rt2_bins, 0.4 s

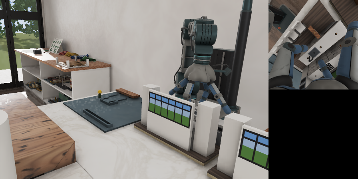R 441 252 126, 1 -1 -100, 100 0 1, 55, tips 0 -37 157, 124 0 138, 0 37 157, -124 0 138. Base. Camera 1131 688 404, -63 -73 -28, -76 65 3

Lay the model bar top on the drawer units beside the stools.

0 118 56 138 129 129 126 168 128 128 128 128 128 128 128 128 128 128 128 128 128 128 128
